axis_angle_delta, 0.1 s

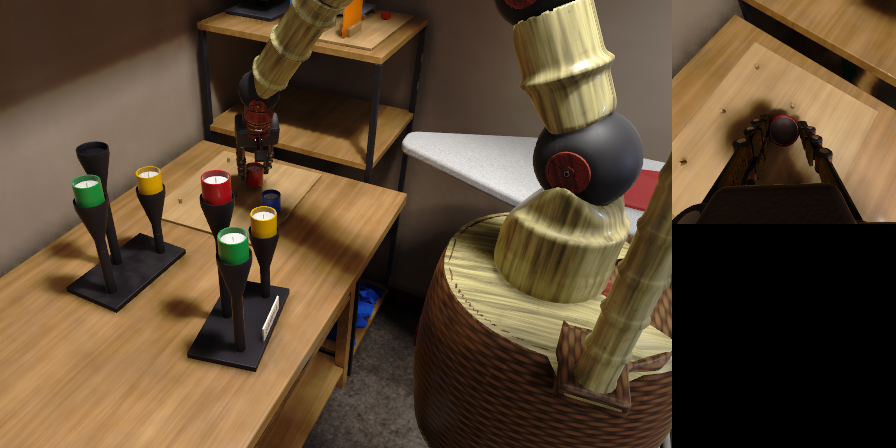R 690 -343 62, 26 -38 -88, -83 -56 0, 42. Base. Camera 141 703 728, 25 -78 -57, -94 -34 5

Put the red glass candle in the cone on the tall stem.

position: 0.5 2.1 3.6; rotation: 0.03 0.02 1.00 3.0; gripper: 3.3
